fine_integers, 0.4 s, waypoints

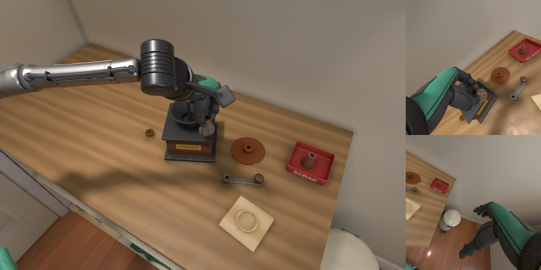R 441 -170 1131, 0 0 -100, 100 0 0, 96, tips 15 -12 123, 21 106 124, 4 106 125, -13 107 122, -28 104 102. L 537 273 1024, 0 0 -100, -97 -24 0, 13, tips 16 -32 124, 23 -61 125, 6 -61 125, -10 -43 56, -22 -42 51. Base. Camera 270 3 1429, 43 46 -78, 70 -71 -3
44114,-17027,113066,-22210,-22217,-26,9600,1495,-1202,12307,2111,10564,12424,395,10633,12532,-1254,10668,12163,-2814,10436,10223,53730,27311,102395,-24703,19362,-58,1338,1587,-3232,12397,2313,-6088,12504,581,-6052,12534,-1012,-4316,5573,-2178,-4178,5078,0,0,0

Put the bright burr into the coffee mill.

44096,-17027,113065,-22214,-22218,-27,9600,1492,-1200,12307,2112,10562,12425,393,10631,12533,-1256,10666,12164,-2815,10434,10224,56556,36668,107532,-26226,17155,87,0,1588,-5333,11696,2217,-5221,12197,531,-4828,11984,-1045,-4264,5586,-2106,-4097,5159,6,14,2
